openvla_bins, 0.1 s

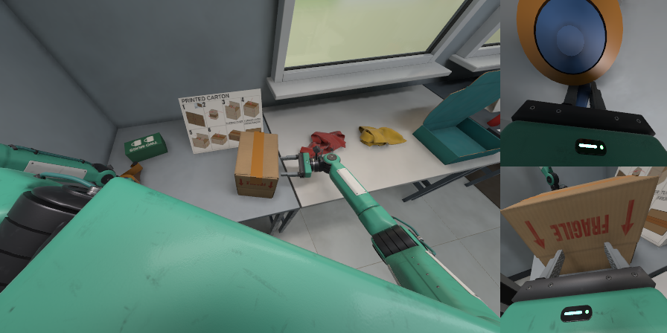R 156 -1 789, -97 5 22, 8 -83 55, 79. L -548 148 784, 1 56 83, 92 -34 22, 22. Base. Camera 1566, 0 -55 -83

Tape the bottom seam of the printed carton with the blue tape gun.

128 128 128 128 128 128 184 128 129 130 128 128 128 1 128 128 128
